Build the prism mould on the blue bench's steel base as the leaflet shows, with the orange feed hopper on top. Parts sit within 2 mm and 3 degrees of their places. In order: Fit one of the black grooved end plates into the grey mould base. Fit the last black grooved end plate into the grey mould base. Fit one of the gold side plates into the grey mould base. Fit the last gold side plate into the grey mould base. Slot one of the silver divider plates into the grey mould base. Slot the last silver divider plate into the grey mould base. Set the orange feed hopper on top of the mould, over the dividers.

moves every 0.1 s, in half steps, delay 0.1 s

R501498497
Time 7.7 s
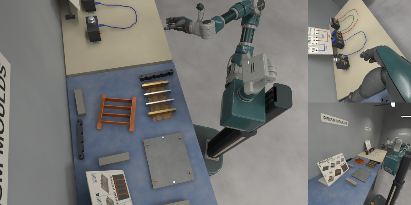C565 R537723463405531502516544588096t515488623i521606624m504606625r487607622l472604602e645704483

B500500502
B499500507
B499499515
B498499522
B497499530
B497499537
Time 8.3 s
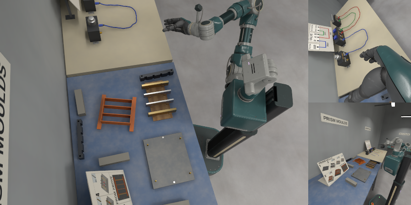C565 R534723459405531499513544589096t515488623i521606624m504606625r487607622l472604602e641704483

B497498543
B496497549
B495497555
B494497561
B494497566
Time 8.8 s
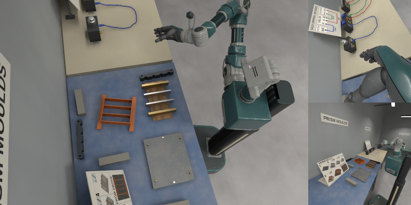C565 R522723441407531483498544590096t515488623i521606624m504606625r487607622l472604602e624704482

B494497571
R503500497 B494497575
B494497578
B493496581
R504498498 B493496583
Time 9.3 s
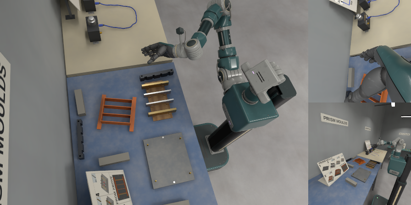C565 R510723409414531459475544586096t515488623i521606624m504606625r487607622l472604602e598704475

B493496585
B493496586
B492496586
B492496586
B493496585
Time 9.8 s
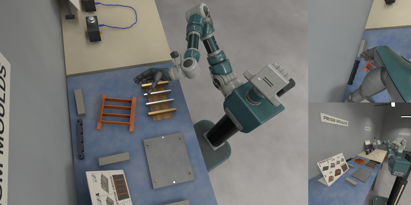C565 R508723368431531434449544574096t515488623i521606624m504606625r487607622l472604602e570704458

B493496584
B493496581
B493496578
B494496574
B494497571
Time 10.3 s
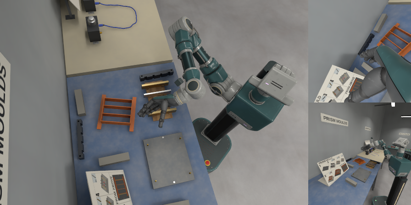C565 R518723330454531417429544555096t515488623i521606624m504606625r487607622l472604602e550704435

B495497566
B495497561
B495498555
B495498550
B496498544
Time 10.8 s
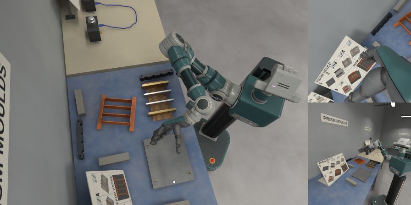C565 R533723303475531408418544537096t515488623i521606624m504606625r487607622l472604602e540704413

B497498537
B498499529
B498499522
B499499515
B499500508
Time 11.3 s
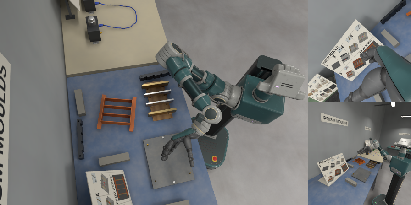C565 R544723290487531406414544526096t515488623i521606624m504606625r487607622l472604602e536704400

hold
hold
hold
hold
R519498494498492495500t500503501i500497501m500497500r500497500l500498501
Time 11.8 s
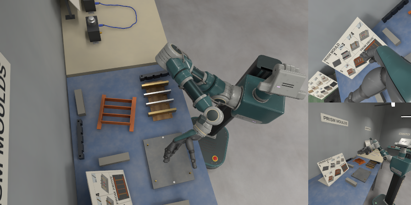C565 R545723289488531406414544525096t515488623i521606624m504606625r487607622l472604602e536704399

R538498483492484488500t500508501i500492501m500491500r500491500l500494503
R555496475488476483500t500512501i500489501m500488500r500488500l500492504
R562494472487472482500t500512500i500488500m500488500r500488500
R565494473488470479500t500511500i500489500m500488500r500488500l501495502
R565490475488470477500t500512500i500489500m500488500r500488500l501493503
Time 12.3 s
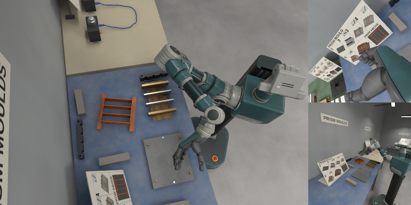C565 R555723284506525403417555509078t515500624i521593626m504594625r488594622l472597606e535705398

R564486478486470478500t500513500i500489500m500488500r500488500l500488503
R563484480486470478500t500512500i500489500m500488500r500489500l500485502
R561482484487472475500t500503500i500499500m500499500r500495500l500490500
R559478489486474473500t501514498i500493499m500497499r500496500l500494499
R556472492486474473500t500501500i500497500m500497500l500500499
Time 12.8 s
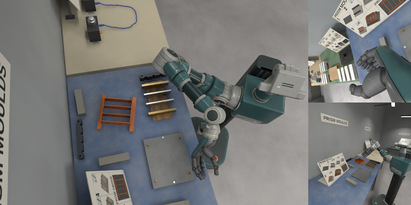C565 R573719278535509407431570481046t515517624i521578626m504577625r488577622l473579610e533708396

R554470493486476473500t500502500i500497500m500498500l500499500
R549466498485476472500t501513497i500491498m500494499
R548462500484478470500t500499500i500499500m500499500
R543460503484478470500l500499500
R541458504485480472500i500505501
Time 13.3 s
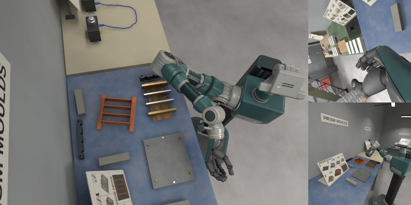C565 R586710277553485416458581459028t516528623i521570624m504573625r488575622l472577609e531712395

R536454506485480472500
R535452509484480470500
R532450512484480470500
R530450513484482470500
R526446515484482470500
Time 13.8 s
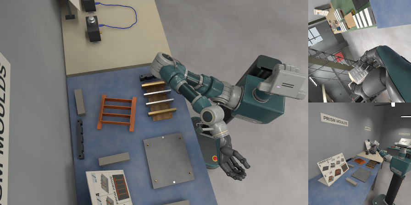C565 R595696279559459431489581443040t515520624i521574625m504574625r488575622l472577609e530714394

R523446516484482470500
R516444517484482470500
R515444519483484468500e492516493
R512444521482484469500e494512496
R511444524482484471500e500498504
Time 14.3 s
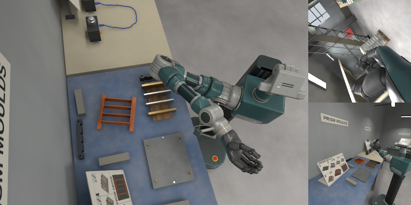C565 R599680283553433447521570432040t515520624i521574625m504574625r488575622l472577609e529716392

R502444523482486469500e512480517
R496442526482488469500e512480517
R483442525481492467500
R466444522483494466500
R450446520486496465500
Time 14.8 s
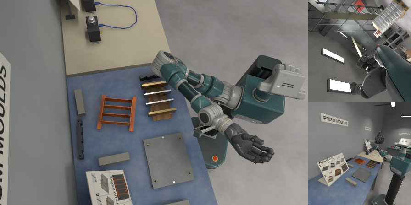C565 R597664290535413466547548426040t515520624i521575625m504574625r488575622l472577609e531712395

R437448520490498463500
R429448519490498463500
R427450518490498463500
R422454517492500462500
R421458520492500462500
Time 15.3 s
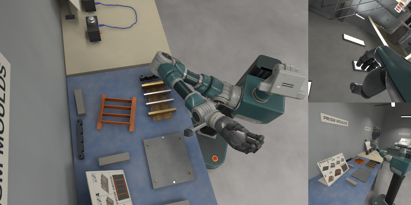C565 R578650295505403476561522424040t515520624i521575625m504574625r488575622l472577609e529716397

R418462523490500463500
R417466524490498463500
R413470526489498461500
R414474528487500462500
R414478528488500464500
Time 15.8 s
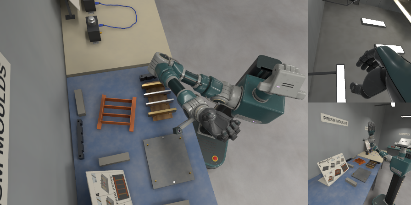C565 R553641301471406484564493424040t515520624i521575625m504574625r488575622l472577609e528721399

R412482529488500464500
R413490530488498464500
R412496533488500464500
R412498533485500463500
R420500532487500466500
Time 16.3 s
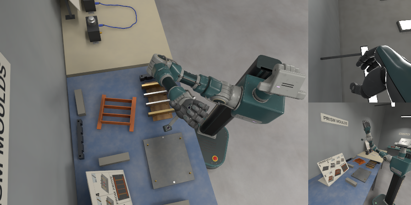C565 R527638309441419494557464427040t515520624i521575625m504574625r488575622l472577609e527726400

R452500519493500479500
R484500509497500493500
hold
hold
R505498502500500500500
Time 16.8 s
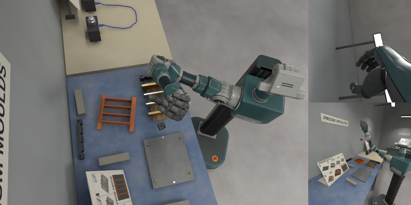C565 R515639313429430498551450430040t515520624i521575625m504574625r488575622l472577609e527728401

hold
R485500511497500493500
R449506523492500477500
R423514533487500466500
R415520536486500465500
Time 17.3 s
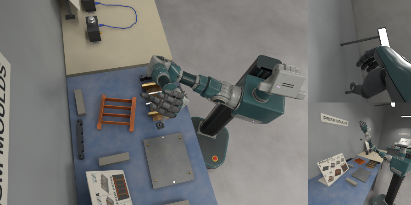C565 R507640316422438501545443432040t515520624i521575625m504574625r488575622l472577609e526729401

R417524535486500465500
R420528536485498463500
R422532535484500464500
R423536534484500465500
R425540534486500465500
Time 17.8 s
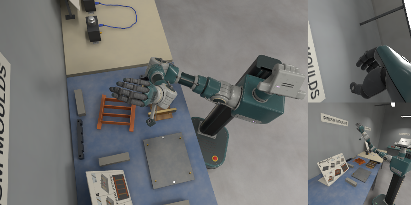C565 R484649326406467507522422441040t515520624i521575625m504574625r488575622l472577609e526733402

R430546536485500463500
R434548534484500465500
R434550534484500465500
R438554532485500463500
R441558531485500463500
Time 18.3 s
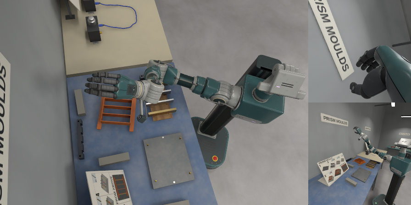C565 R464664334400501509495412453040t515520624i521575625m504574625r488575622l472577609e525739402

R446560531484500465500
R451564528484500465500
R453568528486500465500
R457568526486500465500
R459570525484500464500
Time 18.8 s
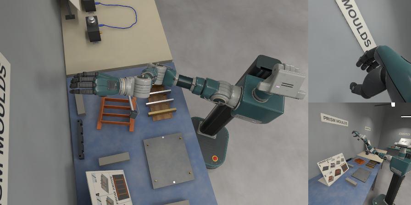C565 R450683341406534506466413464040t515520624i521575625m504574625r488575622l472577609e525744402

R463570525484500464500
R469572523486500465500
R476574520486500465500
R479574516484498465500
R480574518484498465500e502518504
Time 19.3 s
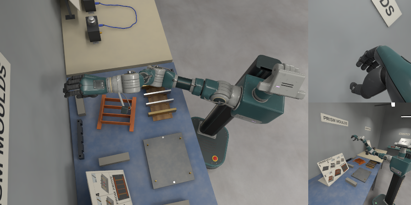C565 R441704347423563499439425476040t515520624i521575625m504574625r488575622l472577609e524750402

R483574516484500465500
R489576514486498465500
R494574511486498465500
R500574509488498464500
R502574510485498463500
